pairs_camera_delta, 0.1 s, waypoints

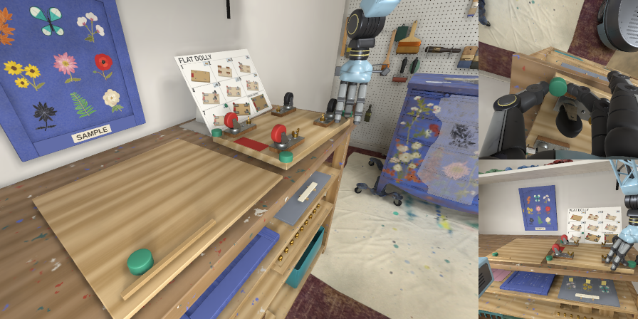R 407 -186 841, 5 86 50, -40 48 -78, 30, tips 0 -29 175, 30 98 175, 0 25 178, -30 98 176. Base. Camera 321, -4 -87 -48

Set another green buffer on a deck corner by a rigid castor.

position x=+0 y=+4 z=+3 rotation rx=-0.3 ry=-0.2 rz=+0.3 grip=-15 thumb thumb_x=+0 thumb_y=+10 thumb_z=-3 index index_x=+0 index_y=+0 index_z=+0 middle middle_x=+0 middle_y=-16 middle_z=-5 ring ring_x=+0 ring_y=+0 ring_z=+0 | base forward=+0 left=+0 turn_left=+0.0
